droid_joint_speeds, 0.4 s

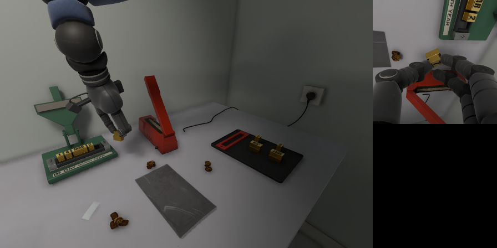R joints 83 10 -101 86 -83 -28 152, 835 38 128, 33 -18 -93, 92 29 27, 6, tips 0 -16 175, 15 18 179, -15 7 174. Torso joints 785. Base. Camera 329 82 370, 79 -43 -44, -48 -87 0

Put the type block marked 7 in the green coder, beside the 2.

[0.20, -0.59, -0.49, -0.81, -0.01, 0.64, 0.43, 1.00, 0.000, 0.000, 0.000, 0.000, 0.000, 0.000, 0.000, 0.000, 0.000, 0.002, 0.000, 0.000, 0.000]
